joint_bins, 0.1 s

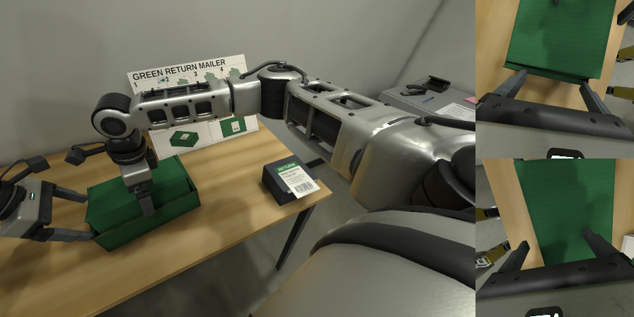R joints 82 21 -89 90 83 -80 -18, 457 -19 968, 3 14 -99, 100 -5 3, 106. L joints 52 32 -49 83 80 -86 -56, 496 115 941, -3 -49 -87, -100 5 1, 104. Torso joints 475. Base. Head -36 45. Camera 104 -48 1351, 57 -42 -71, -59 -81 0

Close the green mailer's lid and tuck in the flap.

127 128 127 127 127 129 127 245 128 128 128 128 128 128 128 242 128 128 128 128 128 128
